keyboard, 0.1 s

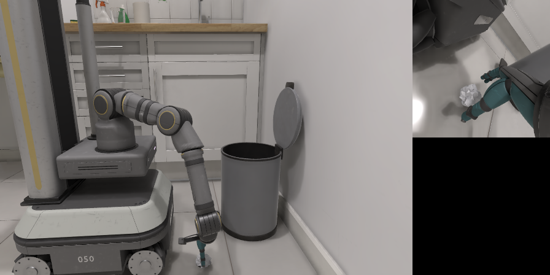R -19 587 720, 0 100 0, -7 0 100, 81, tips 13 -8 104, 18 87 105, 3 87 105. Camera 638, 0 24 97, 100 1 0

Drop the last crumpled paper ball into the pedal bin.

> a1 f5 s1
